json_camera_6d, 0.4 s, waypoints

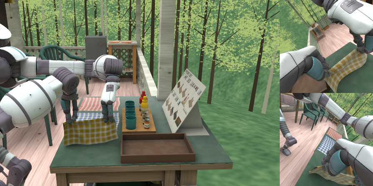R -324 121 1219, -2 95 31, -2 -31 95, 0, tips 21 44 153, 34 57 153, 6 56 153. L -149 120 1227, -1 95 31, -3 -31 95, 0, tips 21 -46 154, 32 -62 155, 6 -59 154. Base. Camera 633, 1 -95 -31
{"right": {"position": [-0.324, 0.121, 1.219], "rotation": [-1.000, -0.009, -0.028, -0.024, -0.314, 0.949], "gripper": 0.000, "thumb": [0.021, 0.044, 0.153], "index": [0.034, 0.057, 0.153], "middle": [0.006, 0.056, 0.153]}, "left": {"position": [-0.149, 0.120, 1.227], "rotation": [-1.000, 0.001, -0.028, -0.027, -0.314, 0.949], "gripper": 0.000, "thumb": [0.021, -0.046, 0.154], "index": [0.032, -0.062, 0.155], "middle": [0.006, -0.059, 0.154]}, "base": [0.000, 0.000, 0.000]}

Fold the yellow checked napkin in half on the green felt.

{"right": {"position": [-0.323, 0.148, 1.201], "rotation": [-1.000, -0.010, -0.026, -0.021, -0.314, 0.949], "gripper": 0.000, "thumb": [0.024, 0.065, 0.145], "index": [0.029, 0.045, 0.148], "middle": [0.006, 0.053, 0.151]}, "left": {"position": [-0.148, 0.147, 1.210], "rotation": [-1.000, 0.001, -0.027, -0.026, -0.313, 0.949], "gripper": 0.000, "thumb": [0.025, -0.078, 0.140], "index": [0.028, -0.041, 0.145], "middle": [0.007, -0.051, 0.149]}, "base": [0.000, 0.000, 0.000]}
